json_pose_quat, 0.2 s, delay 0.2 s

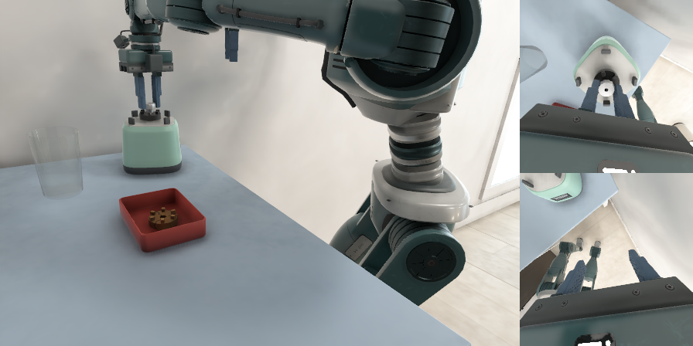R 417 -195 266, 0 0 -100, 40 -92 0, 77. L 565 -11 160, 0 0 -100, -57 -82 0, 26. Base. Camera 142 780 330, 17 -91 -37, -98 -20 4
{"right": {"position": [0.417, -0.195, 0.266], "rotation": [0.000, 0.979, 0.205, 0.002], "gripper": 0.077}, "left": {"position": [0.565, -0.011, 0.160], "rotation": [0.002, -0.955, 0.296, -0.001], "gripper": 0.026}, "base": [0.000, 0.000, 0.000]}

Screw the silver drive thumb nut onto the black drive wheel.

{"right": {"position": [0.416, -0.195, 0.266]}, "left": {"position": [0.564, -0.012, 0.159], "rotation": [0.004, -0.952, 0.306, 0.002], "gripper": 0.038}}
